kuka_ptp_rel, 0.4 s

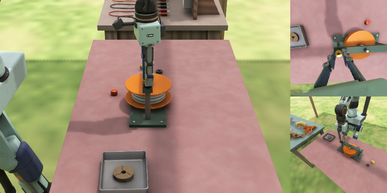R joints -45 32 -34 109 25 46 162, 476 144 163, 2 1 -100, -27 96 0, 26. Torso joints 395. Base. Camera 570 -1074 805, -7 86 -50, 100 8 -1

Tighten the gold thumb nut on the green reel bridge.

PTP_REL {A1 -0.04, A2 0.08, A3 -0.21, A4 -0.38, A5 -0.08, A6 0.70, A7 0.79}
GRIP(44.2)
